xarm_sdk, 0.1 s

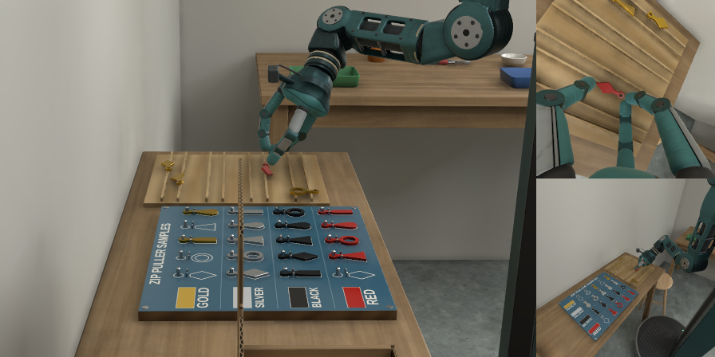R 394 -86 852, 53 0 -85, 3 -100 2, 33, tips 0 -58 153, 7 4 152, -7 4 152. Base. Camera 461 1393 1302, -4 -94 -33, -100 4 2
arm.set_servo_cartesian([394.2, -85.9, 851.7, 178.3, -31.8, 2.8])
arm.set_gripper_position(189)
arm.move_thumb(0.0, -57.7, 152.8)
arm.move_index(7.1, 4.1, 152.3)
arm.move_middle(-7.2, 4.1, 152.3)
base.move(0.0, 0.0, 0.0)

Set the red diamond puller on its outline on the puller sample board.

arm.set_servo_cartesian([394.6, -87.2, 845.6, 178.5, -31.6, 2.5])
arm.set_gripper_position(175)
arm.move_thumb(0.0, -57.2, 152.7)
arm.move_index(5.3, 3.2, 151.6)
arm.move_middle(-5.1, 3.1, 151.5)
base.move(-0.1, 0.0, 0.0)
